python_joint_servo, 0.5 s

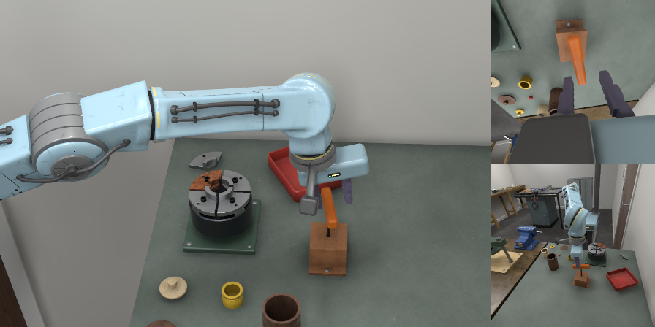R joints -10 64 17 36 -42 86 -104, 770 185 148, 13 2 -99, 98 17 14, 36. Torso joints 583. Camera 784 -719 1058, -10 73 -68, 99 10 -5
arm.servo_j([-0.177, 1.126, 0.294, 0.637, -0.736, 1.507, -1.824])
arm.gripper.move(0.036)
torso.move(0.583)

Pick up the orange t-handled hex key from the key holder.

arm.servo_j([-0.181, 1.192, 0.290, 0.605, -0.731, 1.464, -1.809])
